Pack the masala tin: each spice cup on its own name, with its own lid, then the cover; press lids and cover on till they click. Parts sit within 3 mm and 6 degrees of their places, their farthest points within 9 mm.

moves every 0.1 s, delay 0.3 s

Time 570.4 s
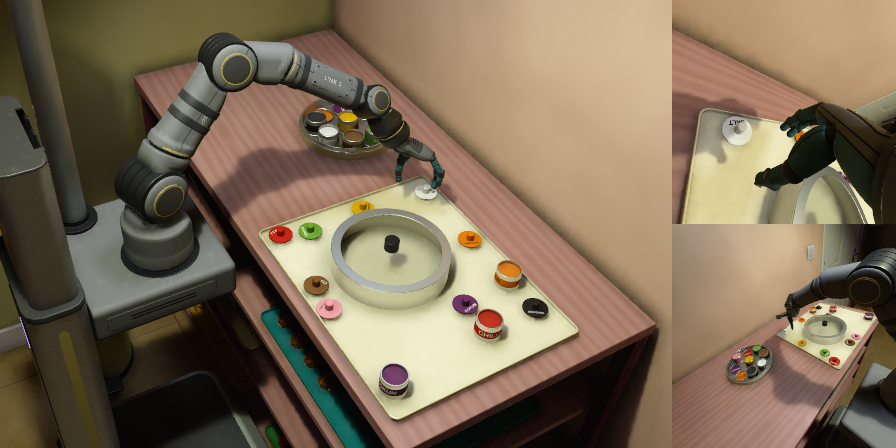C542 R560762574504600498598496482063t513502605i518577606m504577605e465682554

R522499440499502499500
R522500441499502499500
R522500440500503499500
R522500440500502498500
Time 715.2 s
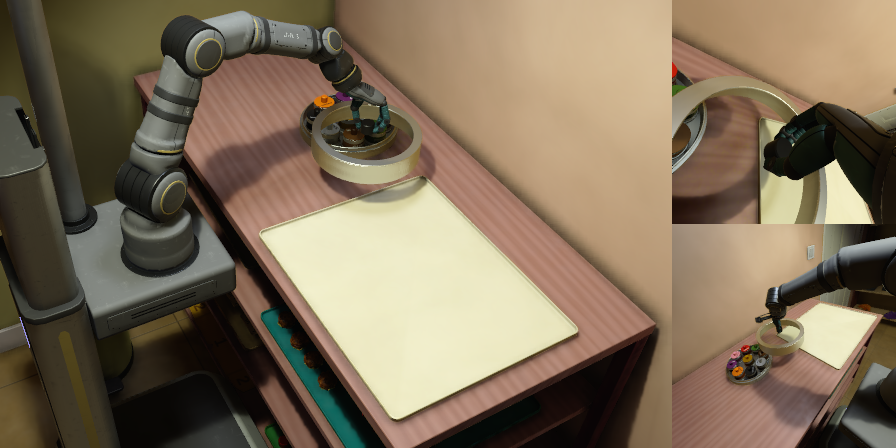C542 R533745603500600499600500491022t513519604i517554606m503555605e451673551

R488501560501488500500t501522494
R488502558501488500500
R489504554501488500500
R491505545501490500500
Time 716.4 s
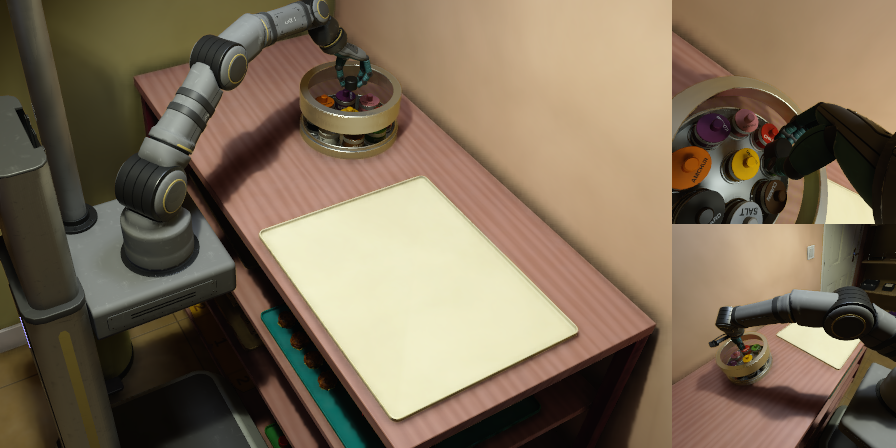C542 R525748648500600499597500523023t512519605i517554606m503555605e459693573

R504516500
R503522499
R502523499
R500519499
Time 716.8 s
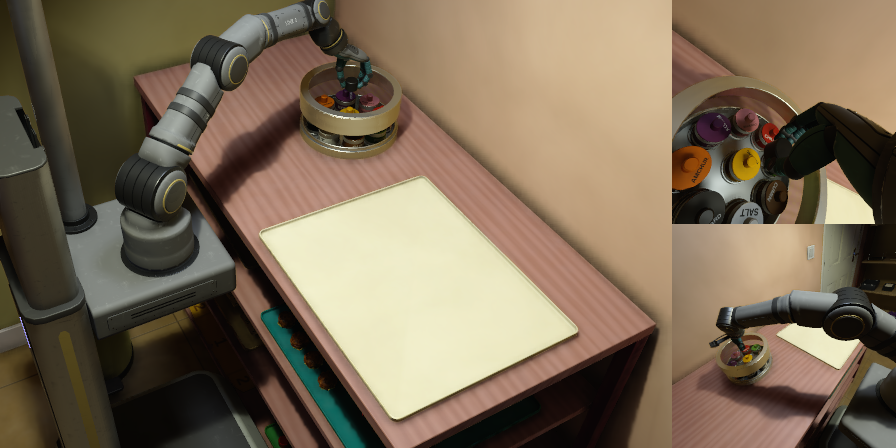C542 R526749648500600499597500523023t512519605i517554606m503555605e459694573

R500515499
R500512499
R500511499
R500512499
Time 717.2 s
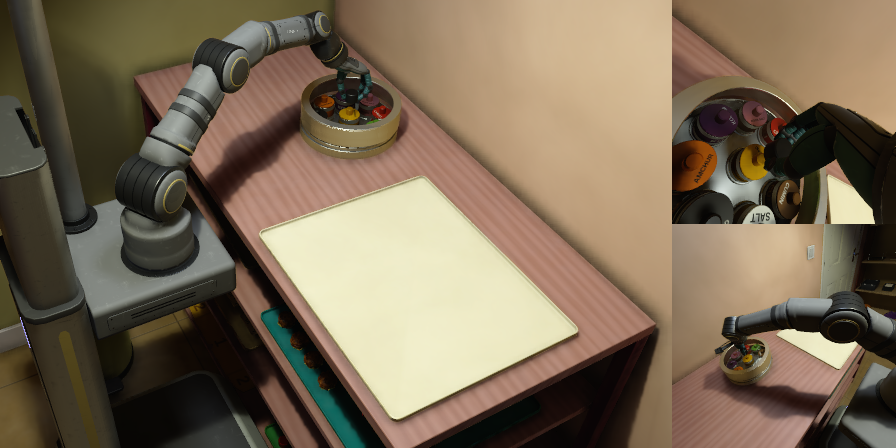C542 R526758648500600499597500523023t512519605i517554606m503555605e460696574

R502513499
R502513499
hold
R502506499
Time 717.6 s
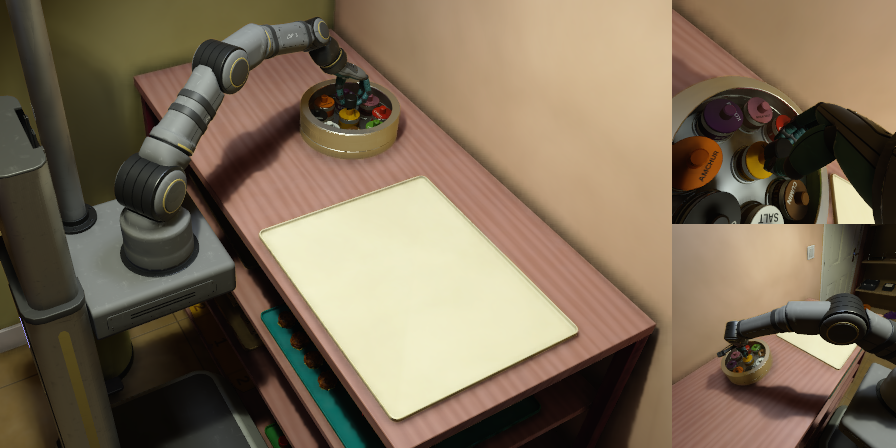C542 R526761648500600500597500524022t512519605i517553605m503554605e460697575

R502500499
R502497499
R502495498
hold
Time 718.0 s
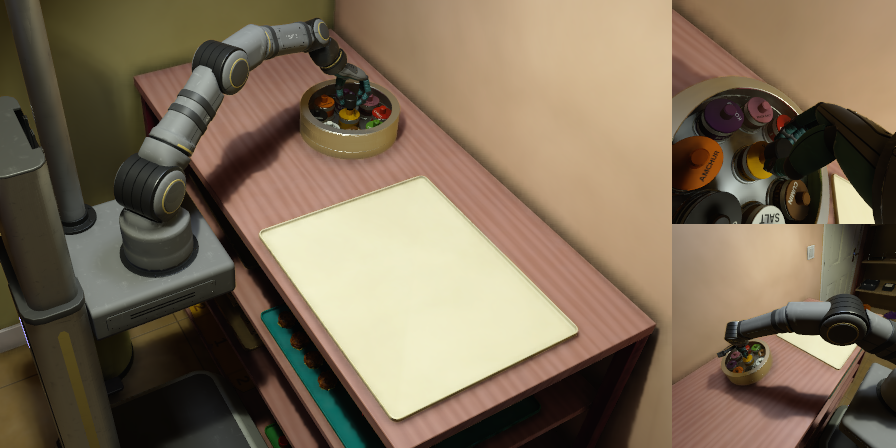C542 R526761648500600500597500524022t512518605i517553605m503554605e460697575

hold
hold
R502498498t501512498i500493498m500497499
R502499499t499500500i500499500m500499500
R501500499t500499500i500501500m500501500
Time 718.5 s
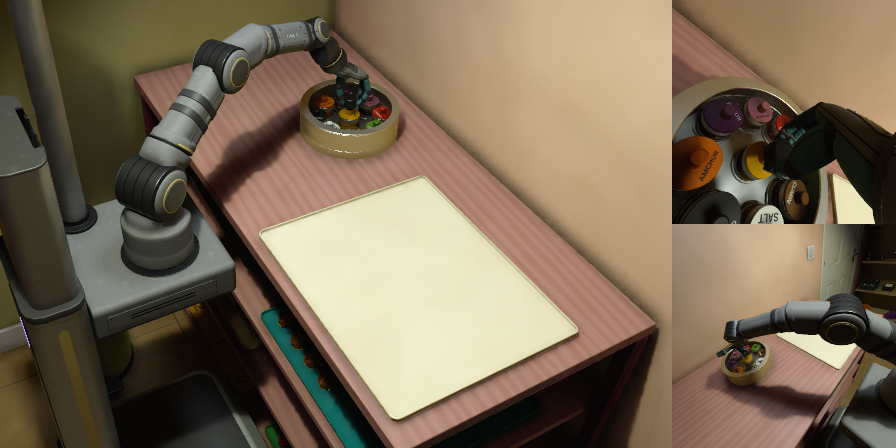C542 R526761648500600499597501524023t512518605i517553605m503554605e460697575

R501498499t500501500
R501490498t500501500i500501500m500501500
R500479498
R497464493t500496499i500508500m500507500
R492454487t501491499i500514500m500513500
R485450478t501487499i500518499m500517500
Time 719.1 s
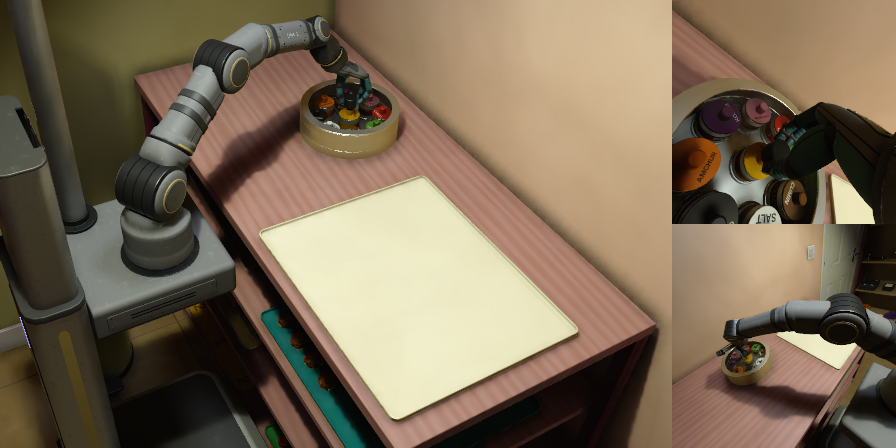C542 R526759648500600499597500523027t512515605i518555606m503555605e460697574

R479453471t500485500i500518500m500518500
R478463468t500490500i500513500m500513500
R480474470
R487487480
